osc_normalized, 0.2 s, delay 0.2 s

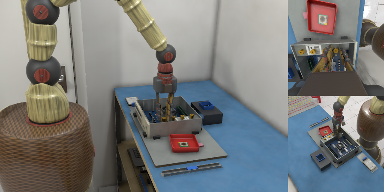R 512 -8 98, 0 0 -100, -100 -4 0, 26. Camera 184 -1145 686, 19 90 -39, 98 -20 1

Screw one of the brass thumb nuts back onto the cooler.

[0.000, 0.000, 0.024, 0.000, 0.000, 0.000, 0.61]
